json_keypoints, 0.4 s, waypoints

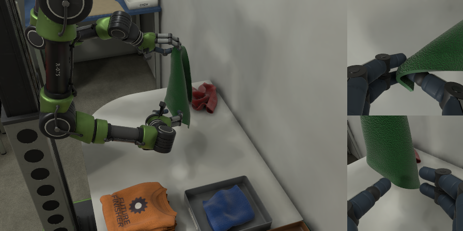R 394 -41 205, 65 69 -33, 73 -68 3, 35, tips 0 -27 146, 12 26 147, -12 26 146. L 454 78 422, 95 -21 -21, -11 40 -91, 0, tips 0 5 141, 12 -7 144, -12 -6 144. Base. Camera 61 -1103 1152, 23 72 -65, 95 -30 0
{"right": {"points": [316.5, -123.1, 244.9, 374.0, -22.0, 204.3, 414.6, -59.7, 206.0], "thumb": [0.0, -26.8, 145.7], "index": [11.5, 25.7, 146.6], "middle": [-11.5, 25.8, 146.5]}, "left": {"points": [339.1, 104.1, 446.8, 452.4, 82.3, 412.5, 454.7, 74.4, 430.7], "thumb": [0.0, 5.1, 141.3], "index": [11.5, -7.0, 144.3], "middle": [-11.5, -5.8, 143.7]}, "base": [0.0, 0.0, 0.000]}

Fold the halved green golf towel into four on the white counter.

{"right": {"points": [287.5, -106.7, 228.3, 355.8, -8.6, 199.5, 391.9, -48.3, 200.1], "thumb": [0.0, -26.3, 145.7], "index": [11.5, 25.2, 146.6], "middle": [-11.5, 25.2, 146.5]}, "left": {"points": [336.7, 99.5, 458.1, 452.6, 84.1, 429.1, 453.5, 72.6, 445.4], "thumb": [0.0, -15.9, 128.2], "index": [11.5, 11.8, 134.3], "middle": [-11.5, 10.5, 134.9]}}
